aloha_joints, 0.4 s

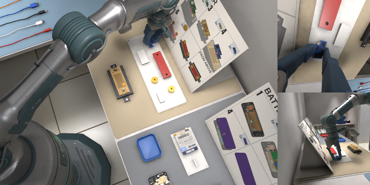R joints -17 68 52 6 74 -68, 672 228 24, -26 3 -96, -96 12 26, 29. Torso joints 193. Camera 380 -287 1033, 14 30 -94, 88 -47 -2
[-0.302, 1.181, 0.905, 0.112, 1.296, -1.193, 0.32, 0.193]

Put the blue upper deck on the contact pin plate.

[-0.302, 1.096, 0.999, 0.104, 1.281, -1.190, 0.29, 0.193]
